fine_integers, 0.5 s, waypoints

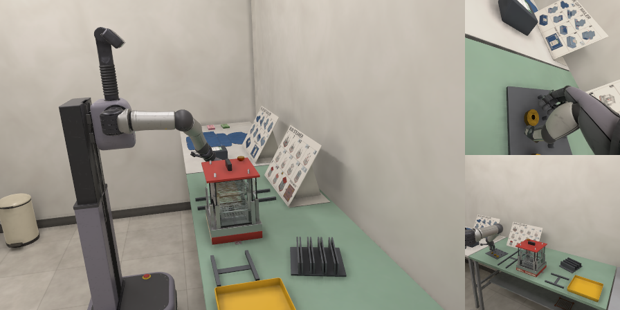R 507 107 819, 0 0 -100, 83 56 0, 42, tips 12 12 104, 17 66 105, 3 67 105, -11 67 103. Base. Camera 341 -1776 1503, 13 95 -29, 99 -15 -6
50666,10735,81879,14748,27728,-30,4171,1221,1203,10443,1735,6602,10510,315,6666,10508,-1094,6670,10275,0,0,0

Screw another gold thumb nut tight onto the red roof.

50651,10688,80182,14744,27712,66,910,1258,2340,10375,1742,5464,10495,315,5363,10509,-1096,5178,10207,-3,-9,-1
